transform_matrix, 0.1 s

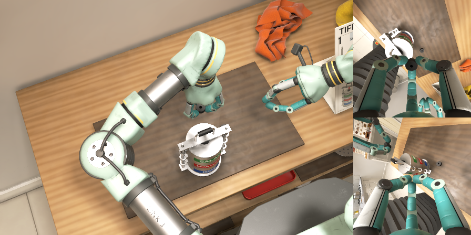R 440 -79 256, 21 79 -58, -15 -56 -82, 3, tips 0 -10 147, 8 5 146, -9 5 147. L 490 93 263, 1 0 -100, 100 -5 1, 19, tips 0 16 146, 15 -9 146, -16 -10 146. Base. Camera 61 313 1205, 41 -15 -90, -39 -92 -3
right matrix: 0.966 -0.151 0.212 0.440 -0.260 -0.557 0.789 -0.079 -0.001 -0.817 -0.577 0.256; gripper: 0.003; thumb: 0.000 -0.010 0.147; index: 0.008 0.005 0.146; middle: -0.009 0.005 0.147
left matrix: 0.047 0.999 0.006 0.490 0.999 -0.047 -0.004 0.093 -0.003 0.006 -1.000 0.263; gripper: 0.019; thumb: 0.000 0.016 0.146; index: 0.015 -0.009 0.146; middle: -0.016 -0.010 0.146
base: 0.000 0.000 0.000

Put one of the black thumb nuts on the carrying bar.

right matrix: 0.965 -0.152 0.213 0.440 -0.261 -0.558 0.788 -0.079 -0.001 -0.816 -0.578 0.256; thumb: 0.000 -0.009 0.147; index: 0.008 0.005 0.147; middle: -0.008 0.004 0.147
left matrix: 0.063 0.998 0.001 0.454 0.998 -0.063 -0.005 0.147 -0.005 0.001 -1.000 0.257; gripper: 0.004; thumb: 0.000 0.011 0.144; index: 0.008 -0.006 0.143; middle: -0.009 -0.005 0.143
